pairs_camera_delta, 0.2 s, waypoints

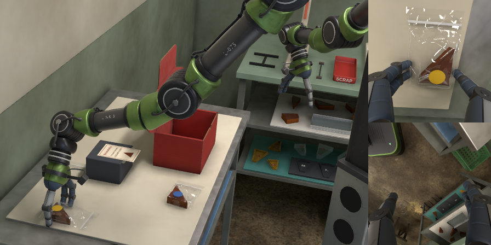R 416 -97 2237, -6 89 45, -57 -40 72, 126, tips 0 -75 146, 12 74 147, -12 74 147. L -342 239 1649, -5 88 46, -31 43 -85, 81, tips 0 55 145, 12 -43 146, -12 -42 146. Base. Camera 1849, 6 -89 -45

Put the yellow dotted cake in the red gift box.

R: position x=-1 y=+0 z=+0 | L: position x=+10 y=-35 z=-12 rotation rx=-0.6 ry=+0.9 rz=+0.3 grip=-18 thumb thumb_x=+0 thumb_y=-13 thumb_z=+0 index index_x=+0 index_y=+6 index_z=+0 middle middle_x=+0 middle_y=+6 middle_z=+0 | base forward=+0 left=+0 turn_left=+0.0
